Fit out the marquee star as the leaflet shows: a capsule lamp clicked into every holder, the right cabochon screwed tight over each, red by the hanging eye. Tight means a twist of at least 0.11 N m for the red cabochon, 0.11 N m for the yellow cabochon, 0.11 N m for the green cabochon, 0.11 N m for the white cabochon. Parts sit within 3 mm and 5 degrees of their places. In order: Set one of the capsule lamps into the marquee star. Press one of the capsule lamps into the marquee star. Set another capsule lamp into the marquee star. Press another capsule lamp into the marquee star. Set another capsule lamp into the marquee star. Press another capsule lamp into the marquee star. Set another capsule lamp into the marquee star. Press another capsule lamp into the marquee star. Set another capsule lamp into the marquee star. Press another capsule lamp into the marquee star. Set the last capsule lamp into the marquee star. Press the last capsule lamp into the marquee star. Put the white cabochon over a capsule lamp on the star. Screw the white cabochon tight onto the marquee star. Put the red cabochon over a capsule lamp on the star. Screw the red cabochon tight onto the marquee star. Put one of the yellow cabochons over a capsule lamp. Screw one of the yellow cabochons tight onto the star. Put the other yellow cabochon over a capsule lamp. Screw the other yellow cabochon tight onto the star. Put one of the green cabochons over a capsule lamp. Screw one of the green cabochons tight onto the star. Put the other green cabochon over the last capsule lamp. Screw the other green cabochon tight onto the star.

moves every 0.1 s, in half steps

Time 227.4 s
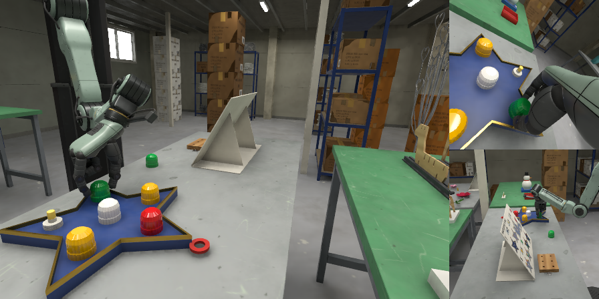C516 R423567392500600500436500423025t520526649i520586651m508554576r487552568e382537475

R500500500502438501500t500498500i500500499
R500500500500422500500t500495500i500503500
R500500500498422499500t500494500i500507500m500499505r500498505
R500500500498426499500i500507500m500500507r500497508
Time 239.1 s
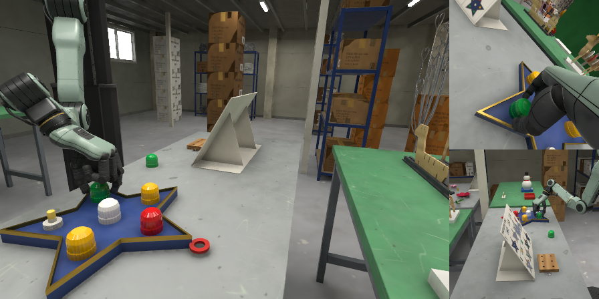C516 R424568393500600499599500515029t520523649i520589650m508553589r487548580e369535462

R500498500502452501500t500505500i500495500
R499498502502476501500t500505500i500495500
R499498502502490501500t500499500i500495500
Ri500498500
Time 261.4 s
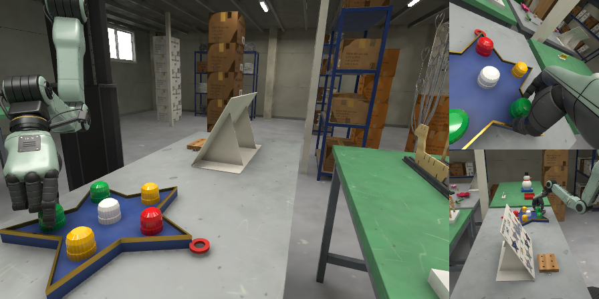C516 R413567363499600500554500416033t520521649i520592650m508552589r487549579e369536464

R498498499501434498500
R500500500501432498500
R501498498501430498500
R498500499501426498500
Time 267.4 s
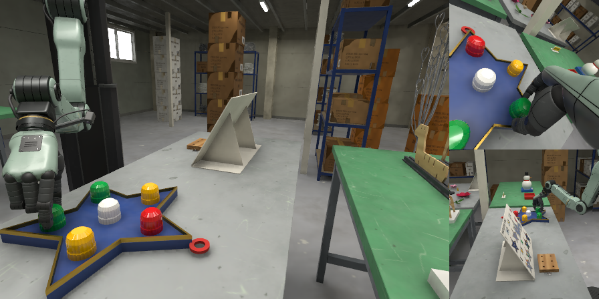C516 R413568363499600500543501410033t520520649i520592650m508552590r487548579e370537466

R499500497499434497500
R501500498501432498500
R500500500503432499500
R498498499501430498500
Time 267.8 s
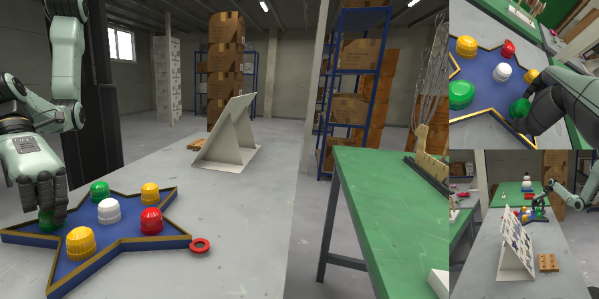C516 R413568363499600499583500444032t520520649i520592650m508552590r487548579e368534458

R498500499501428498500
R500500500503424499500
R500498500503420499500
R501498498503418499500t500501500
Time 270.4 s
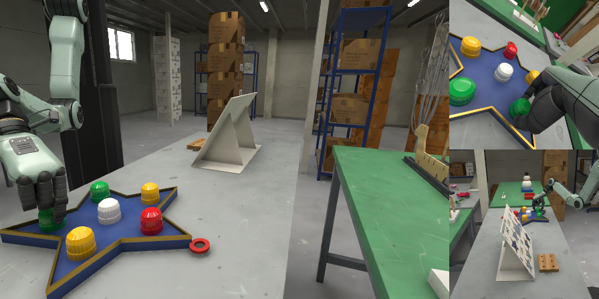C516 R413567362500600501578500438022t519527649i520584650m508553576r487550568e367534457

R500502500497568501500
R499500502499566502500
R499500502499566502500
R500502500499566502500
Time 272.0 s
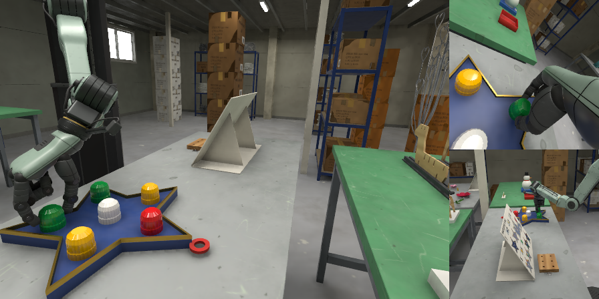C516 R413568362500600499432499426023t515527648i522584650m508554576r486552567e385531458

R498500504502506501500t510512498i499488497
R499500502500518500500
R502500501500526500500
R503500497500524500500
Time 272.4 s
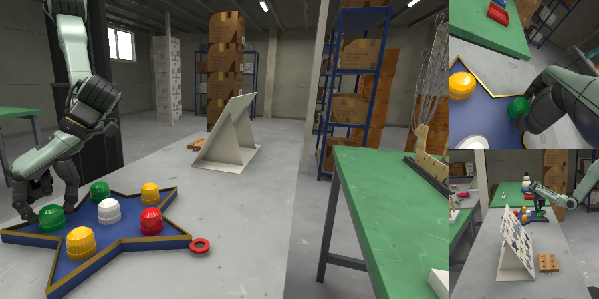C516 R413568363500600500423499436023t518527649i520583650m508554576r486552567e386529456

R504500495501518498500
R503500497501510498500
hold
hold
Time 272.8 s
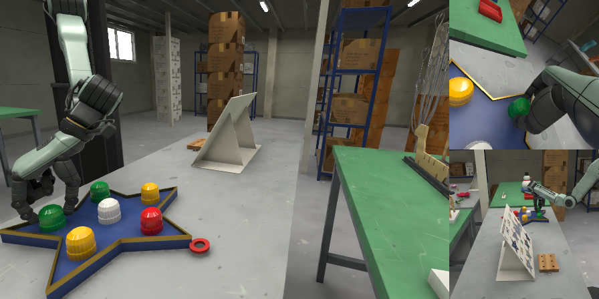C516 R413568363500600500419500441023t520527649i520583650m508554576r486552567e388528454

R503498499t503508499i500493499
R503492499t501502500i500498500
R503478499t500499500i500501500
R502460501500500500500
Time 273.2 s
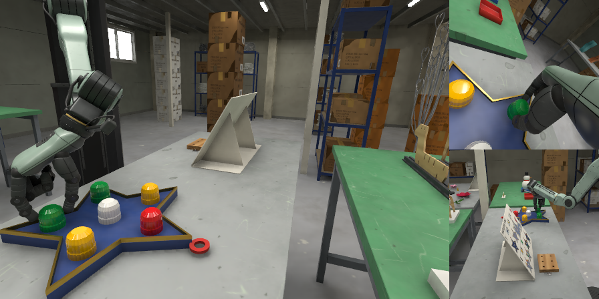C516 R413565362500600500419500441025t521526649i520585650m508554576r486552567e388527454

R497442512500492500500t499499500
R491432522500484500500t500498500i500501500m500500501r500499501
R487440531502474501500t500495500i500506500m500499506r500498506
R485452537502468501500t500492500i500509500m500500507
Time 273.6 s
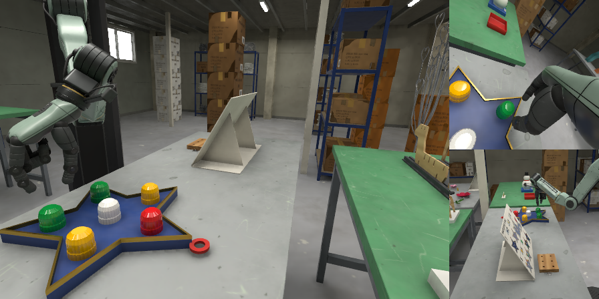C516 R411551368500600500429500429029t520523649i520588650m508553579r486550570e387529456

R484460539499466502500t499490500i500511500m500500507r501499506
R484462539500466500500t499490500i500511500m500500507r501499507
R486462540502466501500m500499506
R485464537502468501500m500499505r500499505
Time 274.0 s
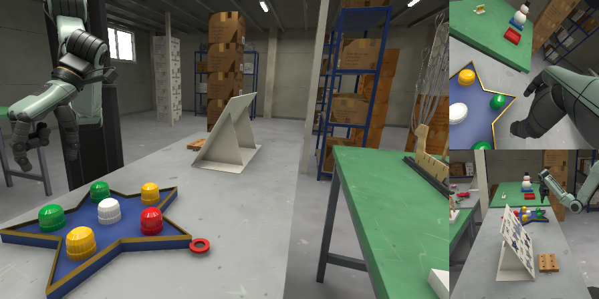C516 R408542376500600499450499413045t519513649i520600650m508553588r487549578e381534464

R486470533502476501500
R488476528502484501500
R494486515
hold
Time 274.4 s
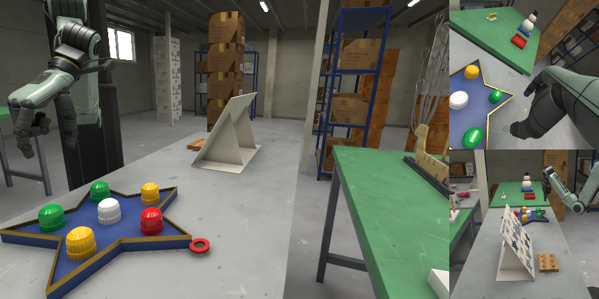C516 R406538381500600500459500409046t519512649i520601650m508553590r487548580e378536467

R501500498500500500500
hold
hold
hold
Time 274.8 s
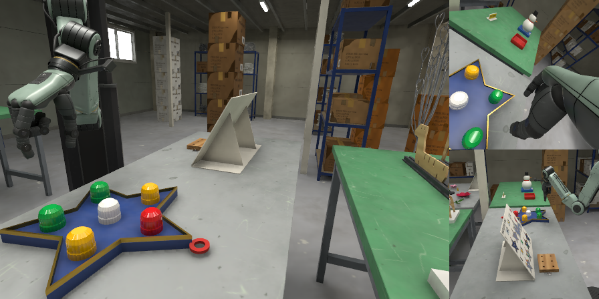C516 R406538381500600500459500409046t519512649i520601650m508553590r487548580e378536466

hold
hold
hold
hold
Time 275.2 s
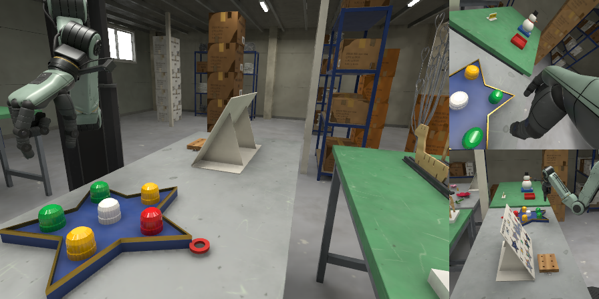C516 R406538381500600500459500409046t519512649i520601650m508553590r487548580e379535466

done
